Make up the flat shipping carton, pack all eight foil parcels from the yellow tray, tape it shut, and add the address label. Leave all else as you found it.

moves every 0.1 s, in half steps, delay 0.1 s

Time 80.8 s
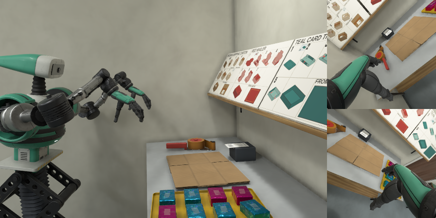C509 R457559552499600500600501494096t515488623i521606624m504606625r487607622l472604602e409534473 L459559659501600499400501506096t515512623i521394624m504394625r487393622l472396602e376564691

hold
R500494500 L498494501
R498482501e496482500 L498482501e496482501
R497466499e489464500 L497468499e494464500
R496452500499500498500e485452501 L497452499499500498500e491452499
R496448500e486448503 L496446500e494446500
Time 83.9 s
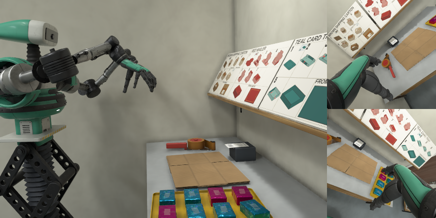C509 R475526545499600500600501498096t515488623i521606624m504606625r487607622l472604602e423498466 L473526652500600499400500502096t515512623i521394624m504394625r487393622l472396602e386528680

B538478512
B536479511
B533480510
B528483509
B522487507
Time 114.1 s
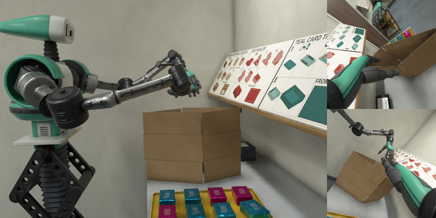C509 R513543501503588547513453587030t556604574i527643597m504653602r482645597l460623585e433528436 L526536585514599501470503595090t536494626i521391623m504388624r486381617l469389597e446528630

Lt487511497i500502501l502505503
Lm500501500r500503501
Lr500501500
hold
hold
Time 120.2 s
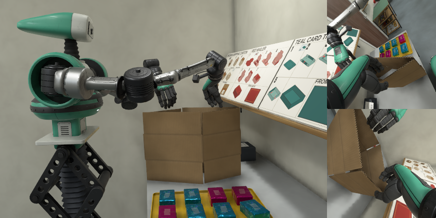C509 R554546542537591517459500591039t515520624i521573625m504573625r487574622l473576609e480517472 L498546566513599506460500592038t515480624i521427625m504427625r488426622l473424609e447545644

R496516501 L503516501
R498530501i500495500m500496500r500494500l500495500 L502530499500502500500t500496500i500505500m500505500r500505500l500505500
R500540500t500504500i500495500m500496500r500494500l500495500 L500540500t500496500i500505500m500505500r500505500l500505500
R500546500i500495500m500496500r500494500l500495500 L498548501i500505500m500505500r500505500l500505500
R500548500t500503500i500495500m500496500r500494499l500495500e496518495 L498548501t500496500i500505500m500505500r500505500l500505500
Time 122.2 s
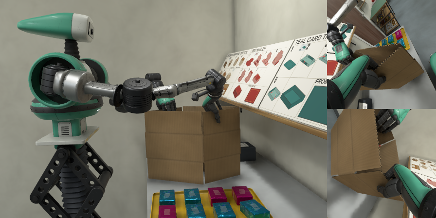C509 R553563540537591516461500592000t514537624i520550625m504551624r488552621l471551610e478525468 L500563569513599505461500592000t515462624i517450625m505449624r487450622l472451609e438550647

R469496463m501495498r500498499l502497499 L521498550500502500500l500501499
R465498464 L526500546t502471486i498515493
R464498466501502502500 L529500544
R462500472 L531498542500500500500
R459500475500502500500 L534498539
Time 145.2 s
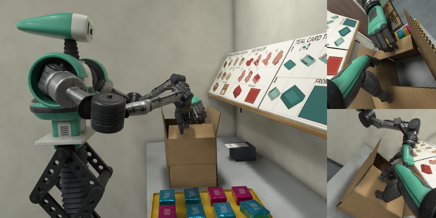C509 R515570538503597526504474597034t515522624i521570624m504572625r488572621l473573610e460534439 L530567565514599504463502593096t510514621i521396625m504393625r487393622l472395602e455549632

R501528502i500504502m499502501 L500538483
L501540485t510496502i502491497
Ri500502501m500501500 L500544487t511497501i502487496
R505510496m501498500 L500544487t512499501i502484495
R510478486501504502500 Lt514500500i503481493m501494499
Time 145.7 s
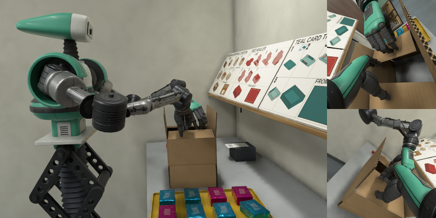C509 R514573538503598521504479598037t515521624i521572626m504574626r488572621l473573610e461534440 L531574563515599503463502593093t510509623i520405627m504398626r487393622l472395602e453552631

R516438479503514501500t501502500i500499499 Lt513500500i503480493m501493499
R518410491503530503500 L499512498t509500500i501491496m501496499
R518404508503544503500e503452486 Lt508500500
R511416513501550504500
R502430510501552504500 Lm500499500
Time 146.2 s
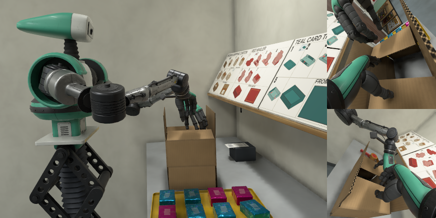C509 R519552537507598521534478592034t515522624i521571625m504572626r488572621l473573610e461524436 L531575562514599503463502593096t521508623i522389622m504392625r488393622l472395602e453553630

R486448503501554504500 Lt503500500i500501501m500501501
R472458500501552502500 Li499506503
R461464500502552499500 Lt500498500i499507503
R453468500503552497500 Lt499498501m500501500
R451480501502552495500 Lt499498501
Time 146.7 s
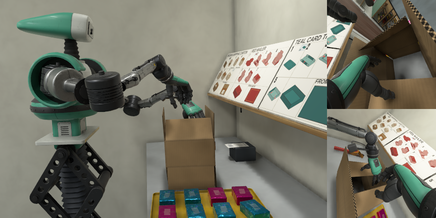C509 R511540537517597516573477564034t515523624i521571625m504572626r488572621l473573610e460518433 L531576562514599503463502593096t521510623i521394624m504393626r488393622l472395602e453553630

R455492500502552495500 Lt498498500
R460512502501552497500e529498532 Lt497499500
R467530502500552500500e536502546 Lt497499500
R474536503498544501500 Lt497499500
R482530503496534501500 Lt497499500
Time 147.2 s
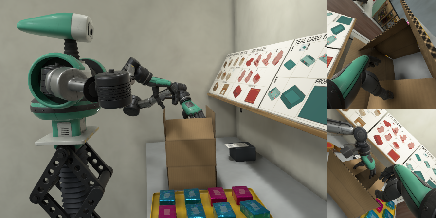C509 R502543537525596509592473527034t515523624i521571625m504572626r488572621l473573610e465517439 L531576562513599503463502593096t518509623i521394624m504394626r488393622l472395602e453553630

R490520502496518501500
hold
Lt498500500
L501504504
hold
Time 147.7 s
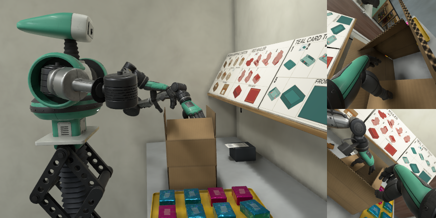C509 R500546537526596505595474517034t515523624i521571625m504572626r488572621l473573610e469519445 L530576561514599503463502593096t516508623i521394624m504394626r488393622l472395602e453553630

hold
hold
hold
hold
Lt498499500
hold
hold
hold
hold
hold
hold
hold
hold
hold
hold
hold
hold
hold
hold
hold
hold
hold
hold
hold
hold
hold
hold
hold
hold
hold
hold
hold
hold
hold
hold
hold
hold
hold
hold
hold
hold
Lt499500500
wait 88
R530476506501486504500 L500494506
R562456507505468507500 L501482508
R582458501507458506500 L502476512
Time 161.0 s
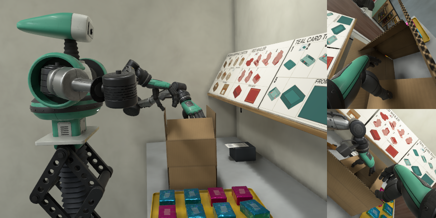C509 R506542538522597508593476528034t515523624i521571625m504572626r488572621l473573610e468518442 L531574562514599503463502593096t515508623i521394624m504394626r488393622l472395602e453553631

R588472490507452502500 L500474513
R574490476510448498500 L499472515
R552504468511448496500e456508450 L500470517
R527514464511448494500e455508453 L500472522
R506520464510448492500 L500476522t500502500
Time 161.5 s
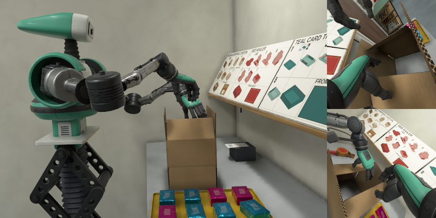C509 R522540533515596524571473566034t515523624i521571625m504572626r488572621l473573610e458519432 L531567567514599503463503593096t515508623i521394624m504394626r488393622l472395602e454550633

R488530462508450493500 L503478514500506500500t500503500
R477542462507450491500 L508476504500514500500t501504500
R469554463507450491500 L509478496500518500500
R465562468507452491500 L510480492500518500500
R472562487505464492500 L508482488500516500500
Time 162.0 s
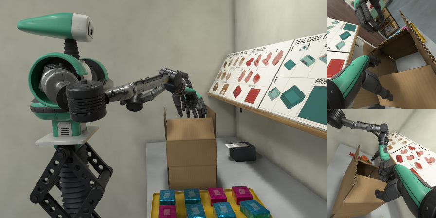C509 R516550525510593535536464586034t515523624i521571625m504572626r488572621l473573610e449523425 L532562568514599501472503596096t515512623i521394624m504394626r488393622l472395602e456547633

R481558507502478495500 L507486489500514500500
R492536512 L502492495
L500496500500502500500
R498500501
hold
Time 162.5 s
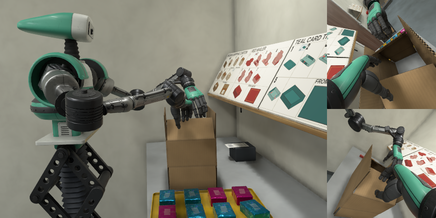C509 R513560525508592538522462590034t515523624i521571625m504572626r488572621l473573610e447529426 L533559566514599500480503598096t515512623i521394624m504394626r488393622l472395602e460545630

R499500503 L499500498
R499508515496500501500 L500508489
R498516529492500501500 L499514481
R499522532489500500500 L498516484
R500526528491500499500 L499512485
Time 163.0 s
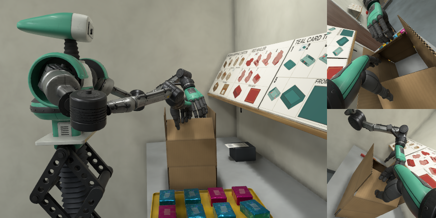C509 R513563530507594533522466591034t515523624i521571625m504572626r488572621l473573610e451530428 L533561563514599500480503598096t515512623i521394624m504394626r488393622l472395602e460546628

R500528523491500499500e519500516 L498512484
R499530520489500500500e518498515 L498514484
R499530513489500500500 L499518485
R500528511491500499500 L500520487
R500522506491500499500 L500520487
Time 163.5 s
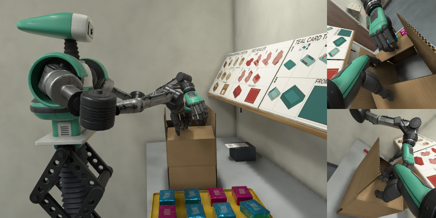C509 R513570534507596525522474594034t515523624i521572625m504572626r488572621l473573610e455530432 L533565560514599500480503598096t515513623i521394624m504394626r488393622l472395602e460548627

R500518504492500501500 L500522487
R500518504m500499500 L500522489t500499500
R500520504498500501500t500499501i500500501 L501522491
Rt500499501 L502524493
R501518504 L503526497t501497501
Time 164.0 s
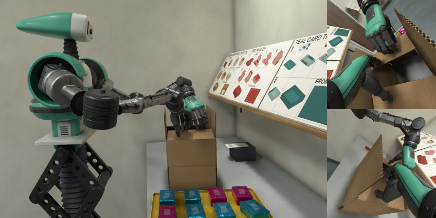C509 R512572535508598520522479595033t514523624i521572626m504571626r488572621l473573610e457530434 L532571556515599500480503598096t514515622i521394624m504394625r488393622l472395602e459550625

Ri500499500 L503526497t502496502
Rt501498501 L501524497t502495502m499500500
L502520499
R500502500 L502514499t503495502
R500468489501504502500i500500499 L500510500t503495502
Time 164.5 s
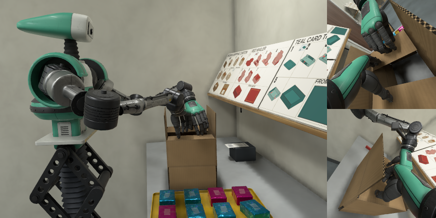C509 R513573535507598520522479595033t515523625i521571626m504571626r488572621l473573610e457531434 L533576556514599500480503598096t514514622i521394624m504394625r488393622l472395602e458551625

R501424480501512502500
R501392491502528506500t500500499 Lm501500500
R498382511504544509500e508446493 Lt502495501
R488386524502552510500 L500504500
R473402531499552509500t500501500
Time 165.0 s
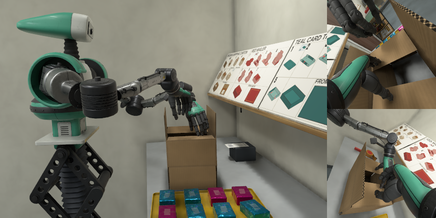C509 R512547535507598519551480584034t515522624i521571625m504571626r488572621l473573610e458519431 L533576556514599500480503598096t516511623i521394624m504394625r488393622l472395602e458552625

R455426534498552507500 Lt501497501
R444444532498554507500 Lt501498501
R443462525498554505500
R451476516497554503500
R464494507496554500500 Lt500499500
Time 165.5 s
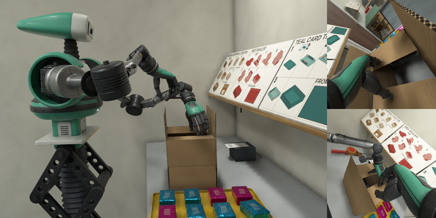C509 R500534542510599513583484554033t515523624i521571625m504571626r488572621l473573610e464512438 L533576556514599500480503598096t516510624i521394624m504394625r488393622l472395602e458552625

R478512498495554498500e533478548
R491536488495552493500e526488541 Lm501500501
R504556482495550487500e523502538 Lt500499500
R509558479497542486500
R511550483498532490500
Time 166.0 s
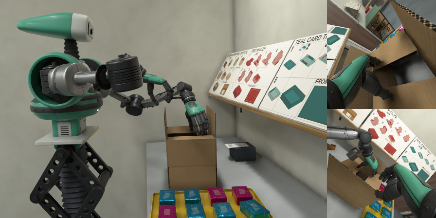C509 R497542539523597502597476506033t515523624i521571625m504571626r488572621l473573610e473509451 L533576556514599500480503598096t516511623i521394624m504394626r488393622l472395602e458552625

R507530489498518494500 Lt500498500
Lt500497500
Lm500499500
Lt500497501
hold
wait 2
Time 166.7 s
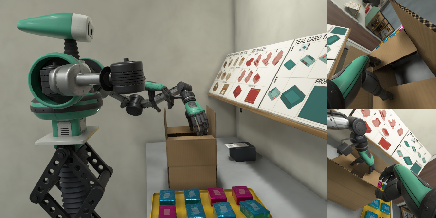C509 R498546537526597499597474499033t515523624i521571625m504571626r488572621l473573610e474510453 L533576556514599500480503598096t515509623i521394624m504394626r488393622l472395602e458552625

hold
hold
Lt500499500
Lm501499499
hold
hold
hold
hold
hold
Lm500500501
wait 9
Lt501499500
hold
hold
Lt501498500
Lt501499500
hold
hold
hold
Lm501500499
hold
hold
hold
hold
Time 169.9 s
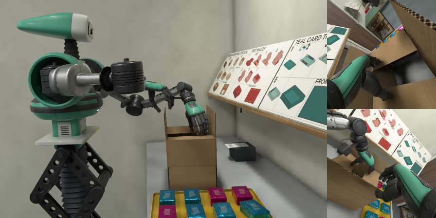C509 R498546537526597499597474499033t515523624i521571625m504571626r488572621l473573610e474510452 L533576556514599500480503598096t516509622i521394624m504394625r488393622l472395602e458552625

hold
Lt500498500m500500501
hold
hold
hold
Lt500499501
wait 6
Lm499500500
hold
hold
hold
hold
Lm500499501
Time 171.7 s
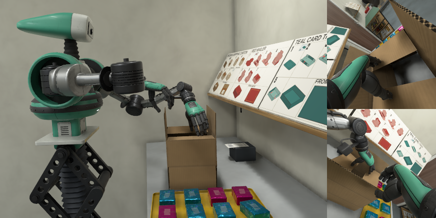C509 R498546537526597499597474499033t515523624i521571625m504571626r488572621l473573610e474510452 L533576556514599500480503598096t515508623i521394624m504394626r488393622l472395602e458552625

hold
Lt501500500
Lm500499500
hold
hold
Lm500499499
hold
hold
hold
hold
hold
Lm500499500
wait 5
R499520498t500502500i500498500m500496499r500497500l500498500
R499538496501500497500t500505500i500496500m500494499r500495500l500496500
R499538496
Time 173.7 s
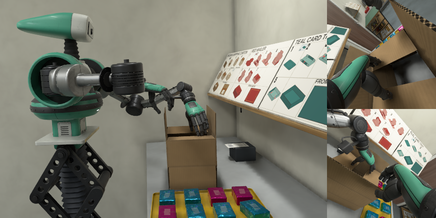C509 R498550537527596500596473499029t515525624i521569625m504568625r488569622l473571610e474512452 L533576556514599500480503598096t516508623i521394624m504394625r488393622l472395602e458552625

R499528498t500504500i500496500m500496500r500495500l500495500
Rt500504500i500496500m500496500r500495500l500495500
R501504502t500504500i500496500m500496500r500495500l500495500
Rt499504500i500496500m500496500r500495500l500494500
Rt499504500i500496500m500496500r500495500l500494500
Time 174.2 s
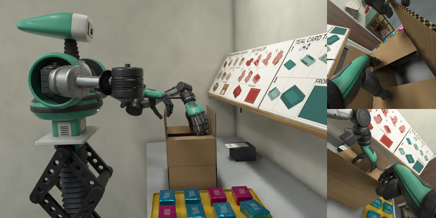C509 R498554537527596500596473499016t515531624i521563625m504561625r488562622l473564610e473514452 L533576556514599500480503598096t516509623i521394624m504394625r488393622l472395602e458552625

Rt500504500i500496500m500496500r500495500l500494500
Rt500504500i500496500m500496500r500495500l500494500
Rt500504500i500496500m500496500r500495500l500494500 Lm500498501
Rt500504500i500496500m500496500r500495500l500495500
Rt500504500i500496500m500496500r500499500
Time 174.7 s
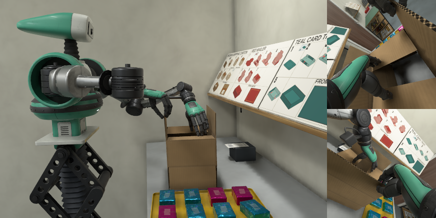C509 R498554537527596500596473499005t515536624i521557625m504556625r488555622l473555610e473514452 L533576556514599500480503598096t516508623i521394624m504394626r488393622l472395602e458552625

Ri500496500m500496500
Rt500499500i500495500m499500500
Rt501507498i500498499m500499499r500498499l500498499 Lm500499499
Rt502518494i499493497m500496498r500497499
Rt503527488i499489494m501493496r500496498
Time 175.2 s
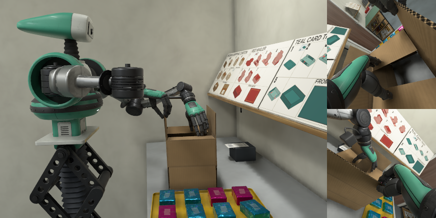C509 R498554537527596500596473499000t515539624i521553625m504554625r487554622l472552609e473514452 L533576556514599500480503598096t516509623i521394624m504393625r488393622l472395602e458552625

Rt503528487i499487494m501492496r501496498
R502504499500502500500i499486494m500491496r501495498
R499508498m500491496 Lm501500500
R497512499r501496498
R499514498
R504514499501500504500
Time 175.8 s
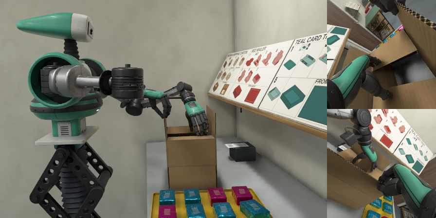C509 R497554537528596499596472499000t515540624i522553625m504553625r488555621l472553609e474514452 L533576556514599500480503598096t516508623i521394624m504393625r488393622l472395602e458552625

R508514499500500506500
R516516498500502513500
R525516499503502518500
R532520499502502523500
R538524499502502527500
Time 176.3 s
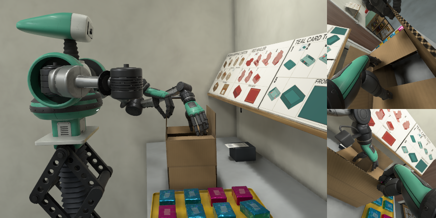C509 R500554537518598499598482499000t515540624i522553625m504553625r488555621l472553609e473514451 L532576556515599500480503598096t515508623i521394624m504393625r488393622l472395602e458552625

R542526497500502530500t503527487i498487494m501492496r500497499 Lm500501500
R542528497500502530500
R533528498502502523500 Lt502500500
R518522497502500512500
hold
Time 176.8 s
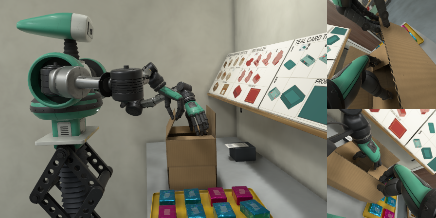C509 R509557537495600500600505499000t515541624i520554625m505554625r488556622l472554610e473515452 L533576556514599500480503598096t516509623i521394624m504393625r488393622l472395602e458552625

Lm500501501
hold
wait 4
R516524498499504515500t503526488r501495498l501497499 Lt501499500
R533534496500506528500
R537538495499504530500
